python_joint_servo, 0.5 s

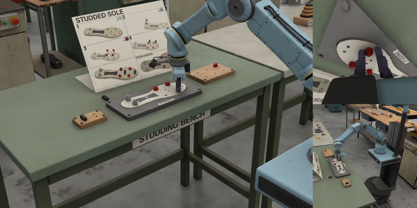R joints -12 49 -6 78 -11 62 114, 667 86 918, 0 0 -100, -80 60 0, 21. Torso joints 529. Base. Camera -480 1065 1608, 71 -54 -45, -62 -79 -3
arm.servo_j([-0.203, 0.861, -0.108, 1.364, -0.191, 1.079, 1.993])
arm.gripper.move(0.021)
torso.move(0.529)
base.move(0.000, 0.000, 0.000)

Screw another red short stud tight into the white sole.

arm.servo_j([-0.167, 0.870, -0.044, 1.340, -0.255, 1.091, 1.767])
arm.gripper.move(0.026)
